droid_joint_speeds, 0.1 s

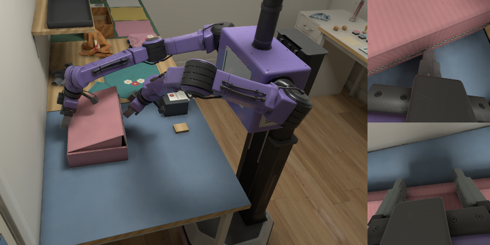R joints 73 21 108 46 -98 -78 49, 740 -221 68, 39 -1 -92, -3 -100 0, 86. L joints 111 -14 52 88 58 42 -105, 489 -184 81, 48 -35 -80, -58 -81 0, 0. Torso joints 729. Base. Camera 631 825 896, -28 -71 -64, -95 31 7

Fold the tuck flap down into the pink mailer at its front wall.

[0.00, 0.00, 0.00, 0.00, 0.00, 0.00, 0.00, 0.09, 0.11, 0.05, 0.10, 0.04, 0.31, 0.07, -0.28, 1.00, 0.000, 0.000, 0.000, 0.00]
